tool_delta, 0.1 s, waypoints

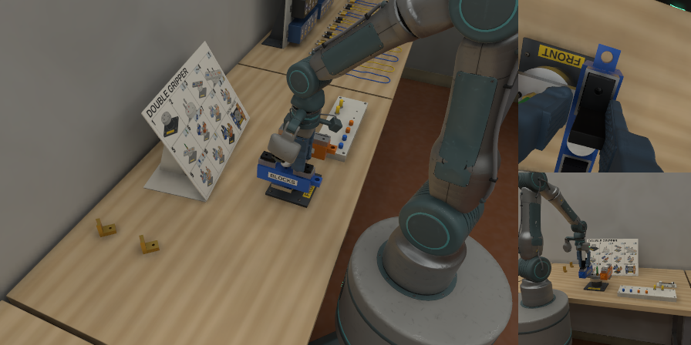R 117 676 778, 0 100 0, -39 0 -92, 31. Base. Camera 1695, 2 67 74, 100 -3 0

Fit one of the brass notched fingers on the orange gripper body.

R500501500500500500500 B500500500
